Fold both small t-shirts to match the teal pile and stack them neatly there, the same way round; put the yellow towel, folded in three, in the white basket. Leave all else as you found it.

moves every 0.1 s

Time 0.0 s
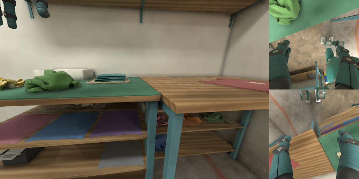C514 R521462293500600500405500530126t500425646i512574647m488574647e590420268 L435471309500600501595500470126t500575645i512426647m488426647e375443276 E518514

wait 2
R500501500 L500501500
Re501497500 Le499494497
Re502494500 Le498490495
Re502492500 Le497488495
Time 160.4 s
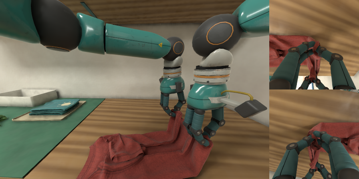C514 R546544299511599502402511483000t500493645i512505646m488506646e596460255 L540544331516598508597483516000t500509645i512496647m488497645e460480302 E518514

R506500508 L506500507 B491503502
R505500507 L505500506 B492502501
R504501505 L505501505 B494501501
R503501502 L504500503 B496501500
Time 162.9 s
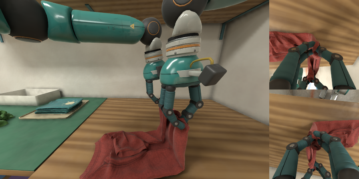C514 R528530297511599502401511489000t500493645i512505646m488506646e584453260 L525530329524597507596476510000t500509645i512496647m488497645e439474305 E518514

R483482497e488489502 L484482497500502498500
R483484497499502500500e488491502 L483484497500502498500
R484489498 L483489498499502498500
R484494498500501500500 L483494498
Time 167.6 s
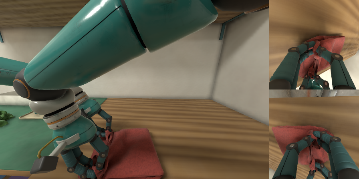C514 R475563293531595502405531494000t500493645i512505646m488506646e520479263 L473562325553585503585447506000t500508645i512496647m488496645e384489283 E518514

R496500499t500490500i500511500m500510500 L497499500t500509500i500488500m500487501
R497499500t500487501i500514501m500513501 L497499500t500512501i500486500m500485501
R497499500t500486502i500514501m500514502 L497499500t500513502i500486501m500486502
Rt500493501i500507501m500507501 Lt500506501i500493500m500493501
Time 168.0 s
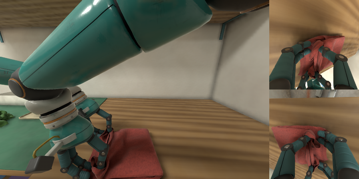C514 R474563293531595502405531494021t500481645i512518646m488518646e519480263 L472562325553585503585447506021t500520645i512482646m488482646e383488282 E518514

Rt500498500i500502500m500502500 Li500498500m500498500
Rt500501500i500499500m500499500
Rt500503499m500498499 Lt500496499i500503499m500503499
Rt500506498i500496499m500496499 Lt500492497i500506498m500506498
Rt500508497i500494498m500494498 Lt500489497i500508498m500508498
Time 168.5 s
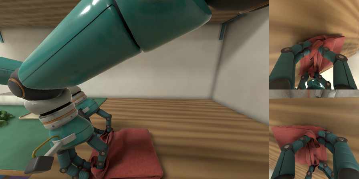C514 R474563293531595502405531494016t500484644i512517646m488517646e519480263 L472562325553585503585447506014t500515644i512485645m488485645e383488282 E518514

Rt500505498 Lt500492498
Rt500502500i500497500m500497500 Lt500497500i500503500m500503500
Rt500499501i500500501m500500501 L499499500
R497500500500500501500t500496502i500503501m500504501 L497499499t500505501i500497501m500497501
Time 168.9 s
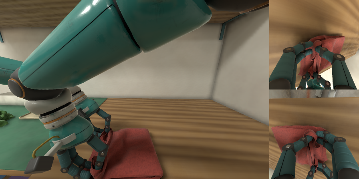C514 R474563293531595502405531494010t500486644i512514646m488514646e519480263 L471562325553585503585447506005t500510643i512489645m488489645e383488282 E518514

R494499500500500503500t500490502i500509501m500509501 L493499499t500512502i500490502m500490502
R491498499500500505500t500486502i500513501m500513501 L490498499t500517503i500485502m500485502
R491496499500500506500t500488501i500512501m500512501 L489496499t500515502i500486501m500486501
R493491500499500507500t500492500 L490490500t500509501
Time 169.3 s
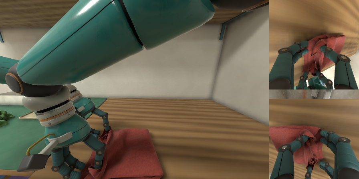C514 R470561292524597502403524494036t500473646i512526647m488526647e520479263 L467560325553585504585447506035t500527646i512475646m488475647e380486280 E518514

R495484500499500509500e515485507 L491485500
R497481500499500509500m500501500e520482508 L494482500
R499479500499500509500 L496481499500501500500
R500483499500503507500 L497485500501504503500
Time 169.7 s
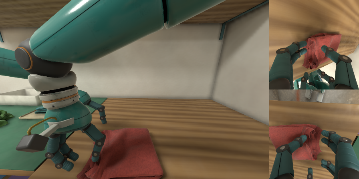C514 R468553293511599501401511495040t500471645i512528647m488528647e527473267 L465553325552585503585448505040t500529646i512472646m488472646e378481278 E518514

R502485501500507504500 L498486502502507507500
R505488501500509502500 L499490502502508509500
R508489501500509502500 L499491503502508509500
R511489501500508502500 L499491503502508509500
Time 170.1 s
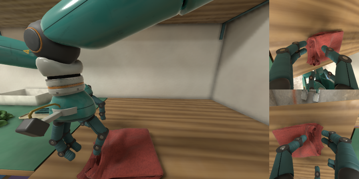C514 R471548293507600500401507507040t500471645i512528647m488528647e533469268 L464548326541591501591459493040t500529646i512472646m488472646e380479281 E518514

R513490502500508502500 L499492504502508509500
R516490503500509502500 L499493505502508509500
R518491503500509502500 L500494506502509509500
R521492503500509502500 L500494506502509509500
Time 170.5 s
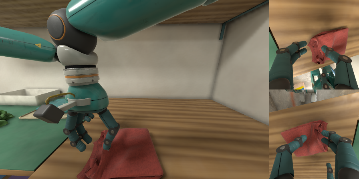C514 R478544294504600500402504520040t500471645i512528647m488528647e542466269 L463545328529596499594471480040t500529646i512472646m488472646e385478285 E518514

R523493503500509501500e525490501 L500494507502508509500e514494511
R526494503500508501500e526490500 L501495508502508509500
R528495504500508502500e528493499 L501496508502508509500
R527497504500508502500 L501498507502507508500
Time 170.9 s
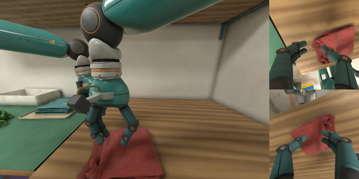C514 R489541296501600500405501532040t500471645i512528647m488528647e553462269 L463544331516599499594485468040t500529646i512472646m488472646e391476290 E518514

R524498503500507501500 L501498507502506507500
R519499502500505501500 L500500506501505505500
R514499502500503501500 L500500504501504504500
R507500501 L500500502
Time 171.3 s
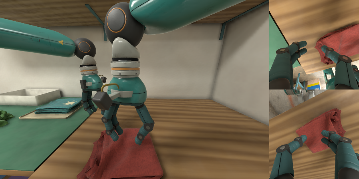C514 R496541296500600500407500538040t500471645i512528647m488528647e562462268 L463543333509600500592492462040t500529646i512472646m488472646e395476293 E518514

hold
R500500501
hold
R500500500t500498500i500502500m500502500 Lt500502500i500498500m500498500
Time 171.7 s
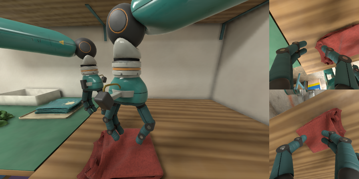C514 R497541297500600500407500538040t500471645i512528647m488528647e563462268 L463543333509600501592492462040t500529646i512472646m488472646e395476293 E518514

R502501500500498500500 L502500499500498500500
R504501500500496501500 L504501498499495501500
R506501501499492501500 L506501496499492502500
R508501502499489502500 L508501495499489502500
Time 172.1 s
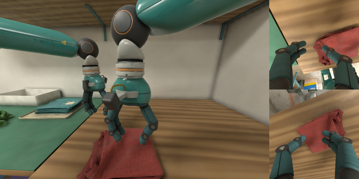C514 R498541297499600499405499530044t500469645i512530647m488530647e564462268 L465544332507600500595493470044t500531646i512470646m488470646e396476294 E518514

R510502502499487502500 L510501493498487503500
R511503501499485503500 L511502492497485503500
R512503501498483503500 L512502492498483504500
R512503502498483503500 L512503492498483504500
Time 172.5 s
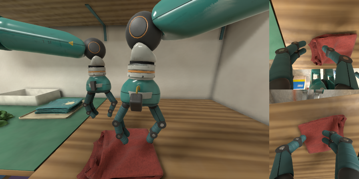C514 R503542297495600496400495507044t500469645i512530647m488530647e570465267 L470544329502600498600498493044t500531646i512470646m488470646e401477296 E518514

R512503502498483503500e511504497 L513502492498483503500
R512503502498483503500e510503497 L513502492498483503500
R512503502498483503500 L512501492497483504500
R512504501498484503500 L512503492497484504500
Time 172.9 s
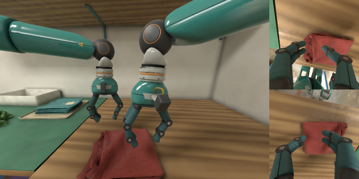C514 R508544298492599492402491482044t500469645i512530647m488530647e575467266 L475545325498600494598503518044t500531646i512470646m488470646e407479299 E518514

R512503502499484503500 L512502492498484503500
R512503502499483503500 L512502492498483503500
R512502502499483502500 L513502492498483504500
R512503502498483502500 L513502492497483504500
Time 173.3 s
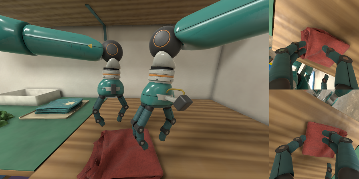C514 R513545299491599488410487459044t500469645i512530647m488530647e579470265 L480546321495599490591509541044t500531646i512470646m488470646e413480301 E518514

R512503502498483503500 L512502492497484503500
R512503502498483503500 L512503492498484503500
R512503502498483503500 L512502492498483504500
R511503502499484503500 L512502492498483504500
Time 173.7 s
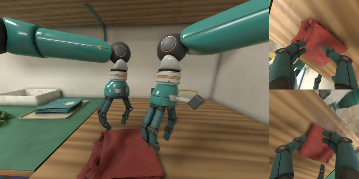C514 R519546300490598482424481438044t500469645i512530647m488530647e581473264 L485547318493599485577515562044t500531646i512470646m488470646e418482302 E518514

R511503502499484503500e504502499 L512502492498483503500
R512503502498483503500 L512502492498484503500
R512503502498483503500 L512502493497484503500
R512502502499483503500 L513502492497483503500
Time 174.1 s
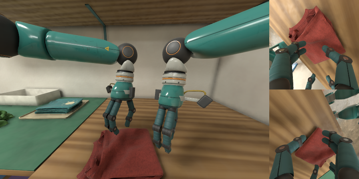C514 R524547300490597478442476422044t500469645i512530647m488530647e583475263 L491548314493598479559521578044t500531646i512470646m488470646e423483303 E518514

R512503502499483502500 L512502492498483504500
R512503502498483502500 L512502492498484504500
R511503502498484503500 L511502492498483503500
R511503502498484503500 L511503492498483503500
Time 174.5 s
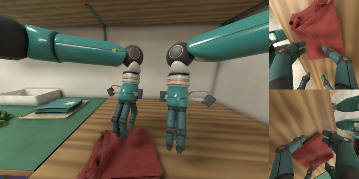C514 R529549301492596473464472411044t500469645i512530647m488530647e583477263 L496549311493596475536526590044t500531646i512470646m488470646e428484304 E518514

R511503502499485502500 L510502493498485503500
R509502501499487502500 L509502494498488503500
R506502501499490502500e500498500 L507501496498491502500
R504501501499493501500e499498500 L505501497499493501500
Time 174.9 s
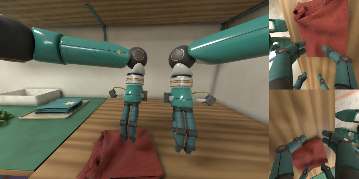C514 R532549301494595471481470407044t500469645i512530647m488530647e583478263 L499549308494595471519530593044t500531646i512470646m488470646e431486304 E518514

R502500501e500499500
R501500500500499500500e501500499 L501500499500499500500
hold
hold
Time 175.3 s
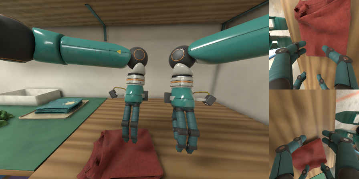C514 R533549301495595470483470406044t500469645i512530647m488530647e583478263 L500549308495595471517530594044t500531646i512470646m488470646e431486304 E518514

B501500501
B505500509
B514500525
B524500543
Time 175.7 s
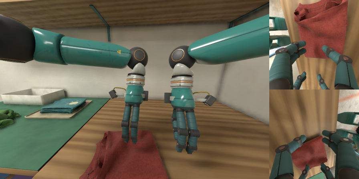C514 R533549302495595471483470406044t500469645i512530647m488530647e584478261 L500549308495596471517529594044t500531646i512470646m488470646e433486305 E517514

B532501556
B535501561
B533501558
B526501548
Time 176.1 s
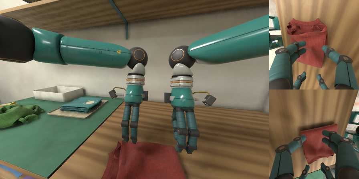C515 R533550301495595470483470406044t500469645i512530647m488530647e584478260 L500550308495595471517530594044t500531646i512470646m488470646e432486303 E518514

B517500532
hold
hold
hold
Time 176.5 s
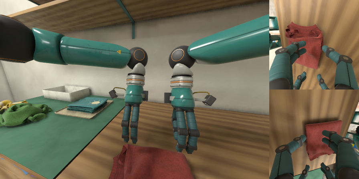C514 R533549301495595470483470406044t500469645i512530647m488530647e583478264 L500550308495595471517530594044t500531646i512470646m488470646e431486304 E517514

hold
hold
hold
hold
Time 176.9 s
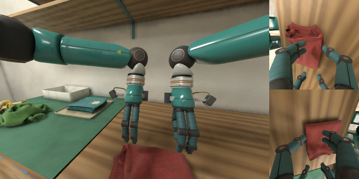C514 R533550301495595470483470406044t500469645i512530647m488530647e583478263 L500550308495595471517530594044t500531646i512470646m488470646e431486304 E518514

hold
R500502499 L501502499
R501505499 L501505499
R502508499 L502508499
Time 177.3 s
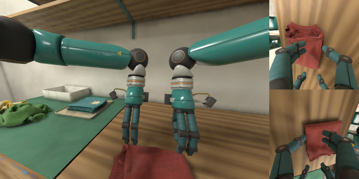C514 R533551301495595470483470406044t500469645i512530647m488530647e583479263 L500551308495595471517530594044t500531646i512470646m488470646e431486304 E518514

R502510499 L503510499
R502513498 L503512499
R501515498 L503514499
R501515499 L502515499
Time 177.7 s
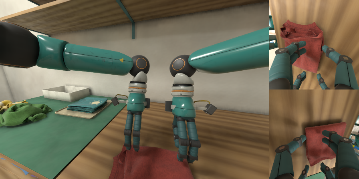C514 R534556301495595470483470406044t500469645i512530647m488530647e584482263 L501556307495595471517530594044t500531646i512470646m488470646e433489304 E518514

R501515499 L501515499
R500515499 L500515500
R499515500 L500515500
R500513500 L500514500
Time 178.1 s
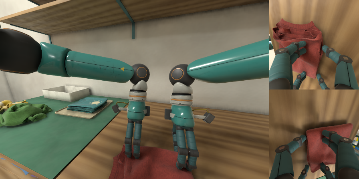C514 R534563300495595470483470406044t500469645i512530647m488530647e583486263 L502563307495595471517530594044t500531646i512470646m488470646e434493303 E518514

R500511500 L500512500
R500508500 L500508500
R500507500 L500506500
Rt500498501
